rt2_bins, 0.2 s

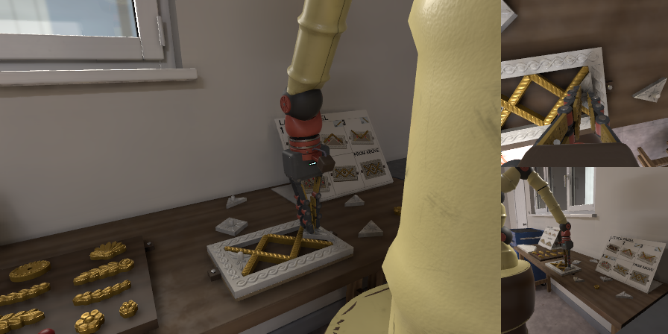R 442 -62 860, 2 -10 -99, -1 -99 10, 10. Base. Camera -51 256 1160, 91 -32 -27, -35 -94 -5

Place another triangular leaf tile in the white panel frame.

0 127 130 127 128 128 128 254 128 128 128
